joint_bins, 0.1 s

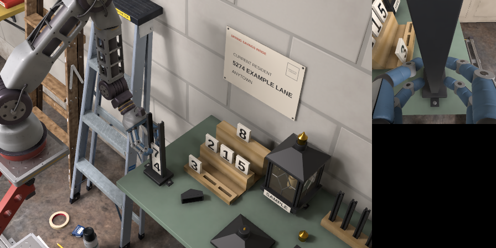R joints 16 42 140 -107 52 -88, 544 -292 130, -2 -78 -62, -100 1 1, 31, tips 19 -23 147, 18 24 147, -18 24 147, -18 -24 146. Torso joints 517. Camera -203 -1189 1373, 51 50 -70, 70 -71 0

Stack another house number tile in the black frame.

118 126 128 139 127 126 64 128 128 128 128 128 128 128 128 128 128 128 128 128
